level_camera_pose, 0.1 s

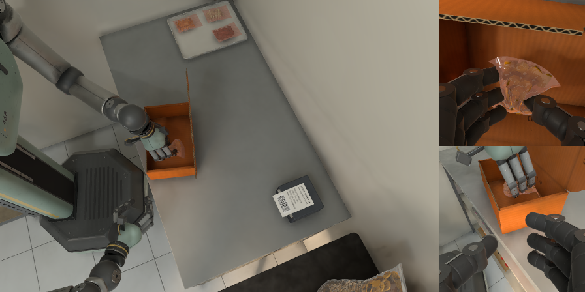R -245 1017 220, 19 43 88, 98 -4 -19, 30, tips 0 -24 144, 23 23 146, 0 23 146, -23 23 146. L -180 1090 430, 30 95 -4, -12 8 99, 16, tips 0 20 145, 23 -18 147, 0 -14 147, -23 -12 146. Base. Camera 1929, 0 93 37, 100 0 0
R439754305519543588598496481030t500500500i500500500m500500500r500500500 L455773358530595496488508599016t500500500i500500500m500500500r500500500 B500500500

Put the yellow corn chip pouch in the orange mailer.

L455782358528596497488507599014t500498499i500501499m500501500
